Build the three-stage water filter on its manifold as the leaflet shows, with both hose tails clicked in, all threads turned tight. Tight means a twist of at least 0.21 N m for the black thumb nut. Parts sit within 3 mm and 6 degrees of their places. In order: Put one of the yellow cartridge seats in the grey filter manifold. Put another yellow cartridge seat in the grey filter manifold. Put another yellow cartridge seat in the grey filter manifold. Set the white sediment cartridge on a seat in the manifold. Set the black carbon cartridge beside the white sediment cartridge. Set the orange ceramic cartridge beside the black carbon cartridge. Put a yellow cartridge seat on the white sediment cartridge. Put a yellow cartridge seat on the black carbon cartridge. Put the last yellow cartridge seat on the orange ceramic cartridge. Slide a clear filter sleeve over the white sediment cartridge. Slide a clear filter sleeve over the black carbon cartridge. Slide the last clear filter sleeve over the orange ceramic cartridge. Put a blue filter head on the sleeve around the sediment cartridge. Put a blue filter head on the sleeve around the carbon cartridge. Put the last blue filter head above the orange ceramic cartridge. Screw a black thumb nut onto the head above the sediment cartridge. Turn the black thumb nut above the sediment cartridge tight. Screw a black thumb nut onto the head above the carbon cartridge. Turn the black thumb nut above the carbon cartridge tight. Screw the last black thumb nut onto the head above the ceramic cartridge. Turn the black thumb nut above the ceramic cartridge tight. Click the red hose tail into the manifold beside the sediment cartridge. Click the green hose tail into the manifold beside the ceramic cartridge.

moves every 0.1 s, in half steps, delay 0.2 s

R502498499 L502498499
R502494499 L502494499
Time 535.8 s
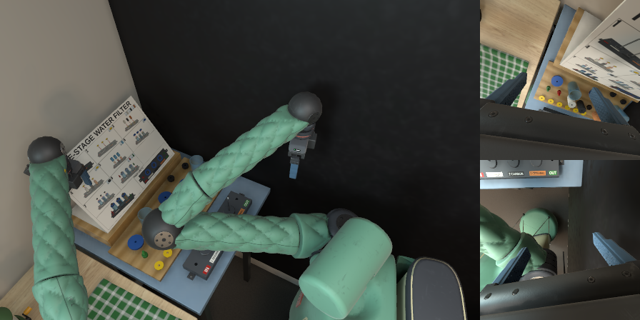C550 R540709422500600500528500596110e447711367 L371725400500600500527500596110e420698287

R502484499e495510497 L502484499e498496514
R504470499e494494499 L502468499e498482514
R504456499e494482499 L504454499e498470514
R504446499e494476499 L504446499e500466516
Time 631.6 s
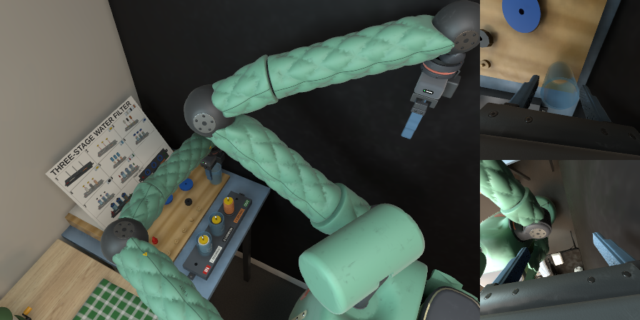C550 R595637392500600499552501586110e484632396 L470778467501600500546500589070e425701351

L500498498502500500482
hold
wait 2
L501492496
L501478494
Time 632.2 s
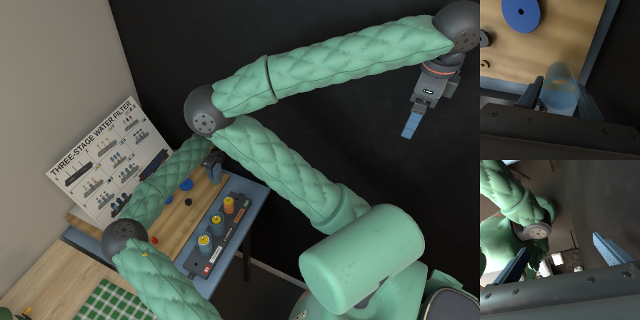C550 R595637392500600499552501586110e483632396 L470778467500600501546499589055e425701350

L502458492500500500497
L505436479
L513420464
L521414441
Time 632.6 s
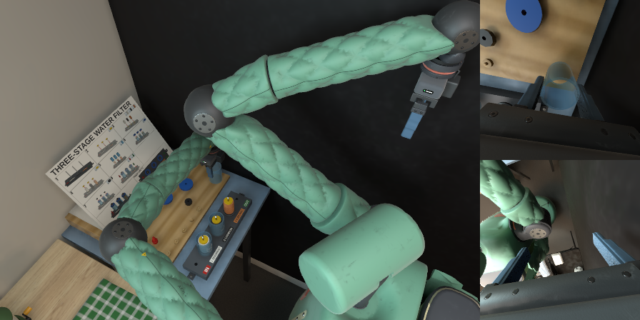C550 R595637392500600499552501586110e484632396 L470773466500600501546499589055e424697349

L527418426e477452461
L531422413e473450452
L534432408
L535440404498502500500
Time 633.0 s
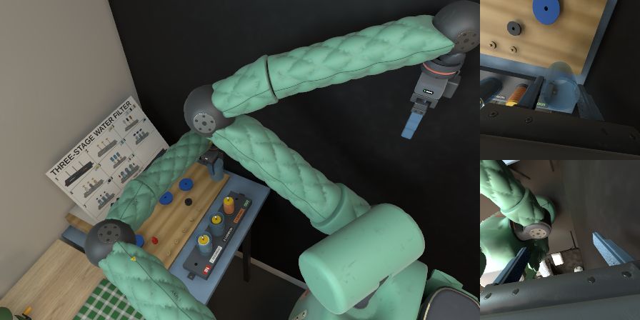C550 R595637392500600499552501586110e484632396 L475757454500600501546499589055e419685339

L536450402
L534468410
L530486425
L520502447
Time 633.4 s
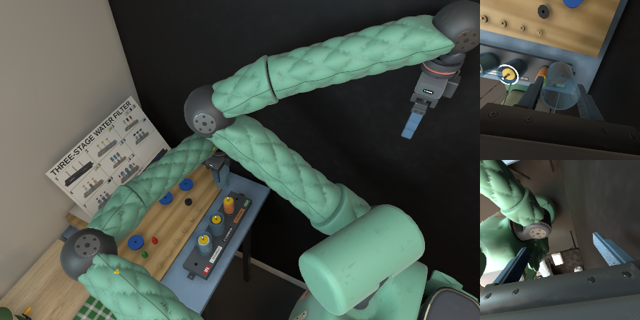C550 R595637392500600499552501586110e484632396 L481746435500600501547499588055e414678329

L510512470
L505512487
hold
hold
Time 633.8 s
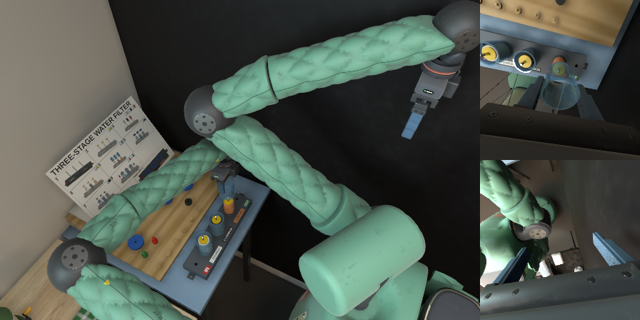C550 R595637392500600499552501586110e484633396 L485747426500600500547500588055e412678325

hold
hold
hold
L500504498
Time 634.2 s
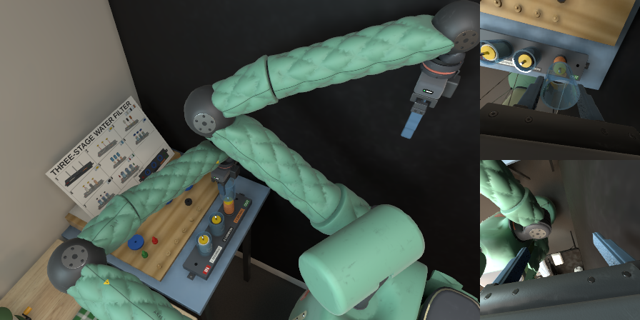C550 R595637392500600499552501586110e484632396 L485747426500600500547500588055e412678325

L500512498
L500516498
L500518498e497514503
L501532496e499516506
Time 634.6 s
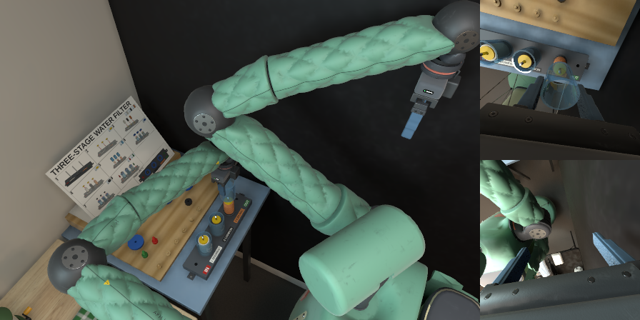C550 R595637392500600499552501586110e484633396 L485749426500600500547500588055e411679326

L501550496e496528507
L501570496e493548511
L500580498
L501576496
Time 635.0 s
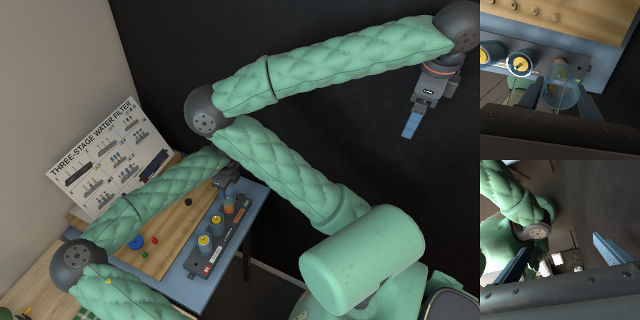C550 R595637392500600499552501586110e484632396 L485758426500600500547500588055e411683327

L501560496
L501538496
L503520497
L501506496
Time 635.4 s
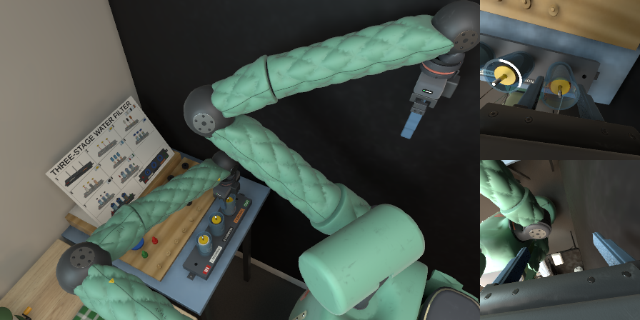C550 R595637392500600499552501586110e484632396 L485773426500600500547500588055e410691329

hold
hold
hold
L500496498500500500516
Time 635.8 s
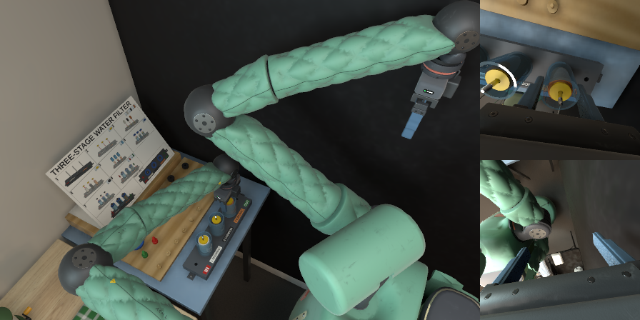C550 R595637392500600499552501586110e484632396 L485775426500600500547500588055e410692329

hold
hold
hold
hold
hold
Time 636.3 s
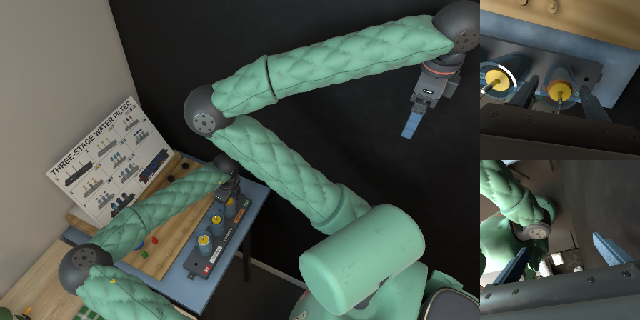C550 R595637392500600499552501586110e484632396 L485775426500600500547500588071e410692329

L500488498
L500468498
L500442498
L501418496
L484418490e494464476
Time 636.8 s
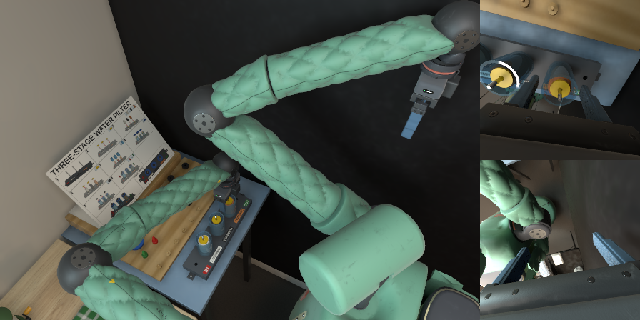C550 R595637392500600499552501586110e483632396 L485769426500600500547500588071e410689328

L450438477e481472454
L418470466
L397498459
L391516458
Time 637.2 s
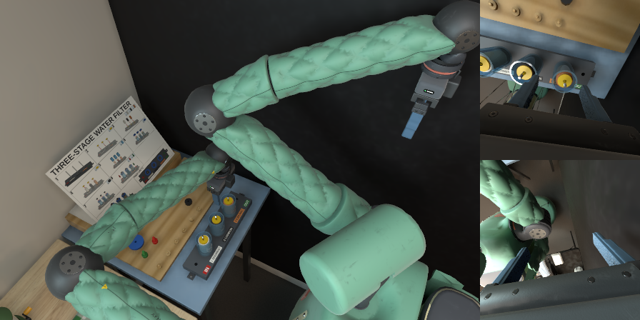C550 R595637392500600499552501586110e483633396 L476757423500600500547500588071e407682319

L391524458
L389526457
L391528458e467526426
L392530456
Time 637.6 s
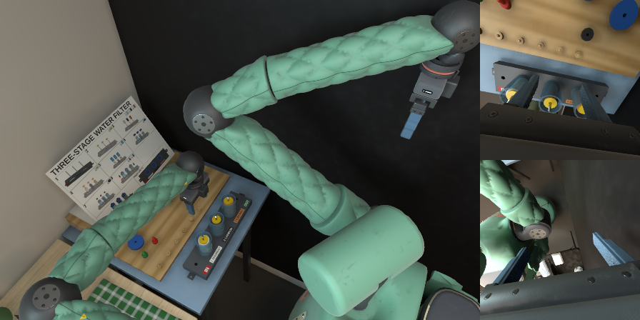C550 R595637392500600499552501586110e484632396 L453761415501600500547499588071e398687303

L395530457
L393534458
L393536460
L393538460e484530442
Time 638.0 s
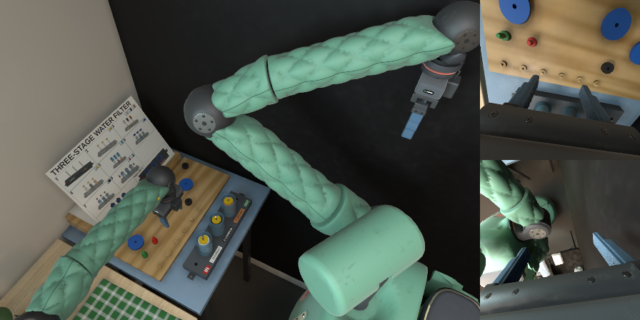C550 R595637392500600499552501586110e484632396 L431768406501600500547499588071e393692288

L396538461
L408538464
L424538468
L444532477
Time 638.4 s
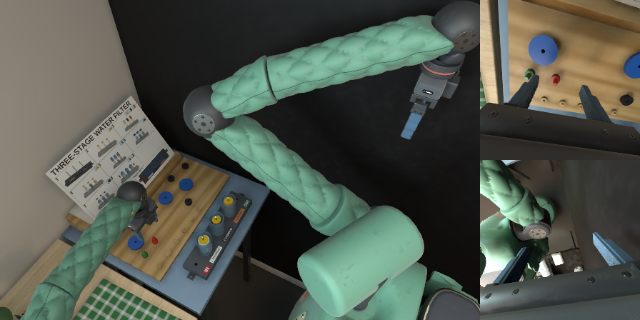C550 R595637392500600500552500586110e484632396 L410777398501600500547499588071e390698276

L466524487
L485516494
L496506499
hold
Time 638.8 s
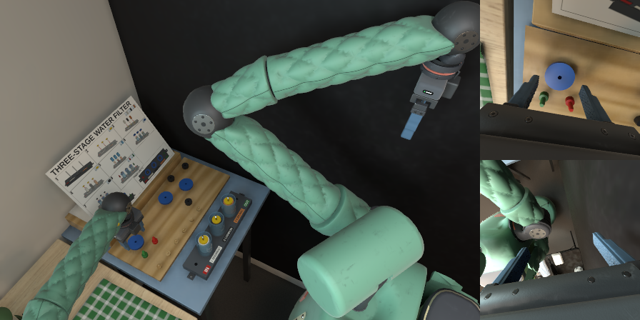C550 R594637392500600500552500586110e484632396 L401783395501600500547499588071e389701272

hold
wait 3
L503498503
L505498503
hold
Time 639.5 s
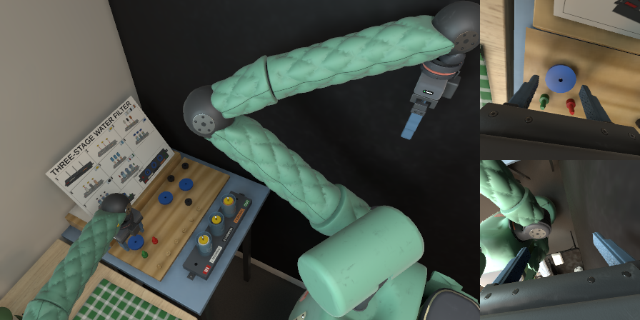C550 R595637392500600500552500586110e484632396 L401783395500600500547500588071e389701272

hold
hold
L500512498500498502500
L500528500
L500532500
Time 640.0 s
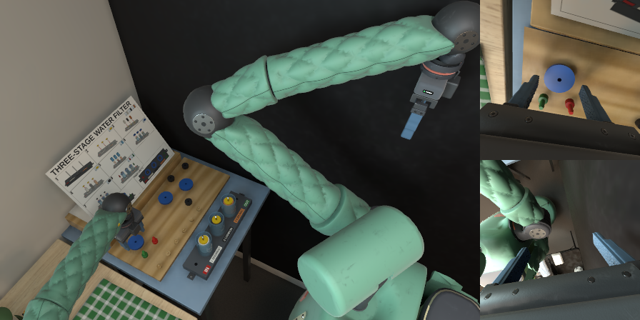C550 R595637392500600500552500586110e484632396 L401783395500600500547500588071e389702272

L500522500
L502510499
hold
hold
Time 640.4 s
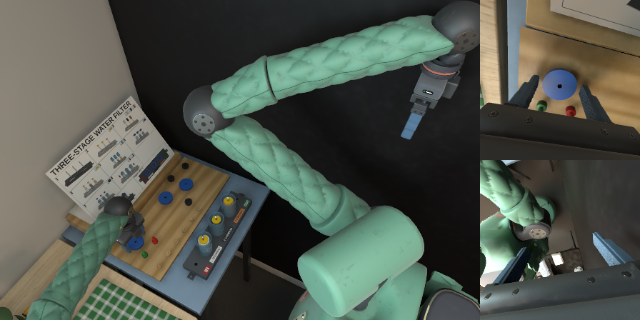C550 R594637392500600500552500586110e484632396 L401789395500600500546500589071e389705273

hold
L502498500500500500480
hold
hold
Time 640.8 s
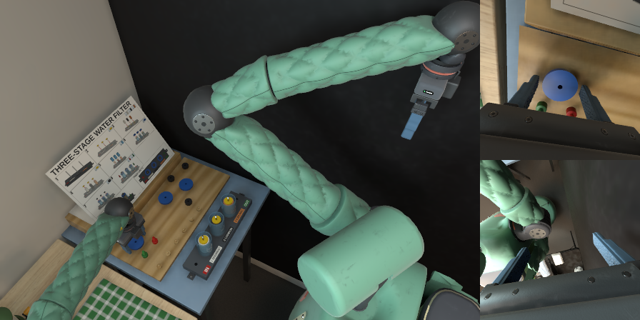C550 R595637392500600500552500586110e484632396 L401789395500600500546500589071e389705273

L502496500
L502494500
L504480499e501492504
L509462498
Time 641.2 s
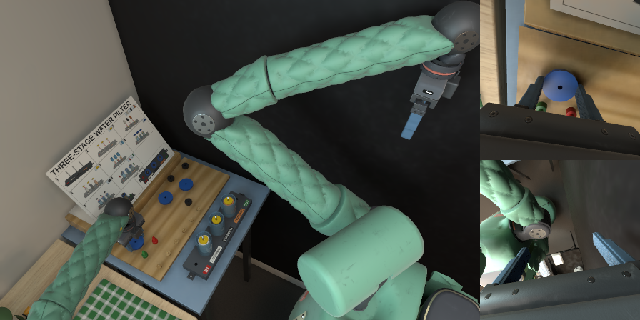C550 R595637392500600500552500586110e484632396 L401789395500600500546500589054e389705273

L523442498
L542434496
L564428492
L583430490
